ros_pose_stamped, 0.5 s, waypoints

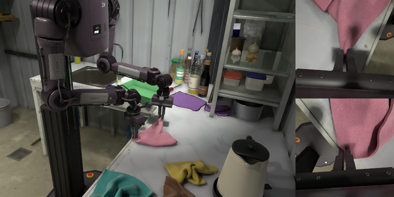R 303 6 16, 9 -6 -99, 81 -58 11, 4. L 403 162 62, 0 0 -100, -100 -1 0, 6. Camera 589 -929 676, -22 88 -42, 96 26 5
right_pose: {position: {x: 0.3030, y: 0.0057, z: 0.0162}, orientation: {x: 0.888, y: 0.458, z: 0.026, w: 0.048}}
right_gripper: {position: 0.0045}
left_pose: {position: {x: 0.4033, y: 0.1622, z: 0.0623}, orientation: {x: -0.711, y: 0.704, z: 0.000, w: 0.000}}
left_gripper: {position: 0.0061}

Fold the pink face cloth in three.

right_pose: {position: {x: 0.3062, y: 0.0029, z: 0.0147}, orientation: {x: 0.888, y: 0.457, z: 0.024, w: 0.049}}
right_gripper: {position: 0.0058}
left_pose: {position: {x: 0.4036, y: 0.1619, z: 0.0622}, orientation: {x: -0.710, y: 0.704, z: 0.000, w: 0.000}}
left_gripper: {position: 0.0075}
